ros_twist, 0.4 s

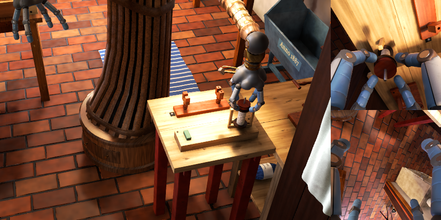R 570 44 329, 9 39 -92, 84 47 28, 195, tips 0 -110 179, 109 0 179, 0 109 179, -109 0 179. L 252 846 170, 0 0 -100, -25 -97 0, 62, tips 0 41 179, 40 0 178, 0 -41 179, -42 0 179. Camera 1533 1362 1312, -61 -43 -67, -60 80 4

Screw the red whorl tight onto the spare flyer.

right_twist: {linear: {x: 0.000, y: 0.000, z: 0.000}, angular: {x: 0.00, y: 0.00, z: 0.00}}
right_gripper: {position: 0.195}
right_thumb: {thumb_x: 0.000, thumb_y: 0.000, thumb_z: 0.000}
right_index: {index_x: 0.000, index_y: 0.000, index_z: 0.000}
right_middle: {middle_x: 0.000, middle_y: 0.000, middle_z: 0.000}
right_ring: {ring_x: 0.000, ring_y: 0.000, ring_z: 0.000}
left_twist: {linear: {x: 0.000, y: 0.000, z: 0.000}, angular: {x: 0.00, y: 0.00, z: 1.76}}
left_gripper: {position: 0.062}
left_thumb: {thumb_x: 0.000, thumb_y: 0.000, thumb_z: 0.000}
left_index: {index_x: 0.000, index_y: 0.000, index_z: 0.000}
left_middle: {middle_x: 0.000, middle_y: 0.000, middle_z: 0.000}
left_ring: {ring_x: 0.000, ring_y: 0.000, ring_z: 0.000}
